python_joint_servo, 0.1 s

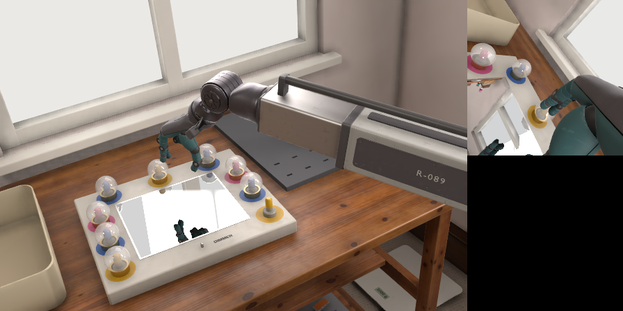R joints -7 97 142 0 -55 0, 789 110 919, 10 1 -99, 99 12 10, 65, tips 15 8 122, 24 88 123, 7 88 123, -9 32 78, -19 33 69. Torso joints 526. Base. Camera 13 777 1566, 57 -62 -54, -77 -63 -10
arm.servo_j([-0.128, 1.701, 0.142, -0.007, -0.955, 0.006])
arm.gripper.move(0.065)
arm.move_thumb(0.015, 0.008, 0.122)
arm.move_index(0.024, 0.088, 0.123)
arm.move_middle(0.007, 0.088, 0.123)
arm.move_ring(-0.009, 0.032, 0.078)
arm.move_little(-0.019, 0.033, 0.069)
torso.move(0.526)
base.move(0.000, 0.000, 0.000)

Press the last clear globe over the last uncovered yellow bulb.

arm.servo_j([-0.056, 1.696, 0.145, -0.012, -0.943, 0.002])
arm.move_thumb(0.016, 0.007, 0.122)
arm.move_index(0.024, 0.087, 0.123)
arm.move_middle(0.007, 0.087, 0.123)
arm.move_ring(-0.009, 0.032, 0.077)
arm.move_little(-0.018, 0.033, 0.070)
